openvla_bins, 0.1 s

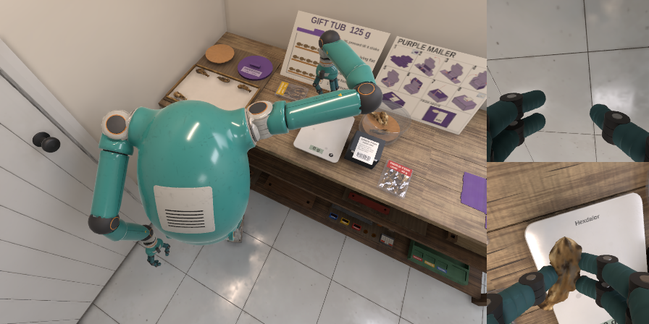R 355 -295 1081, 18 63 76, 74 42 -53, 14, tips 0 -17 145, 12 15 147, -12 14 146. L -418 494 1276, 13 74 66, 64 -57 52, 39, tips 0 29 146, 12 -28 146, -12 -28 146. Base. Camera 1678, -3 -51 -86

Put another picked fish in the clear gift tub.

149 134 122 123 124 118 1 128 128 128 128 128 128 128 128 128 128 128 128 128 128 128 81 128 128 128 128 128 128 128 128 128 128 128 128
